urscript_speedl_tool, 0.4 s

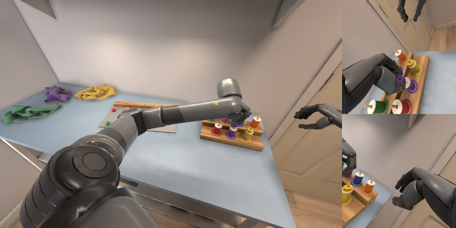R 526 368 396, -18 87 47, 7 -46 88, 23, tips 17 27 123, 25 66 125, 6 66 125, -14 67 121. L 299 427 447, 2 100 1, -85 2 -53, 19, tips 17 -28 124, 25 -65 124, 6 -64 125, -13 -40 62. Base. Head 41 40. Camera 547, 0 64 77, 100 0 0

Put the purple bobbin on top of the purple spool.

speedl(in_tool([0.000, 0.000, 0.000, 0.00, 0.00, 0.00]), a=5) # right
rq_move(195) # right
set_thumb([0.000, 0.000, 0.000]) # right
set_index([0.000, 0.000, 0.000]) # right
set_middle([0.000, 0.000, 0.000]) # right
set_ring([0.000, 0.000, 0.000]) # right
speedl(in_tool([0.001, 0.001, 0.041, 0.00, 0.00, 0.00]), a=5) # left
rq_move(243) # left
set_thumb([0.000, 0.000, 0.000]) # left
set_index([0.000, 0.000, 0.000]) # left
set_middle([0.000, 0.000, 0.000]) # left
set_ring([0.000, 0.000, 0.000]) # left
set_base([0.000, 0.000, 0.000])
set_head([0.00, 0.00])
